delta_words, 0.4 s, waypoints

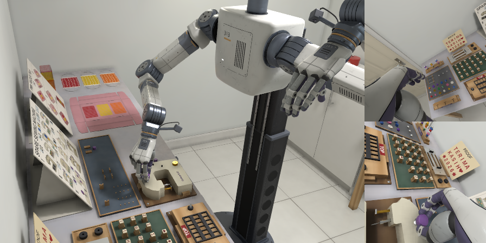R -99 777 1013, 1 100 1, -34 1 -94, 18, tips 14 30 124, 24 62 125, 6 63 124, -10 43 56, -22 42 51. L 291 324 707, 0 100 0, 85 0 53, 96, tips 15 12 123, 21 -106 124, 4 -106 125, -13 -107 122, -28 -104 102. Base. Camera 859, 2 48 88, 100 -4 0

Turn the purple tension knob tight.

R left 2 near 1 cw 53 tipleft 1 close 15t501511497i498493498m500496498r500500500l500500500 L right 0 B500500500
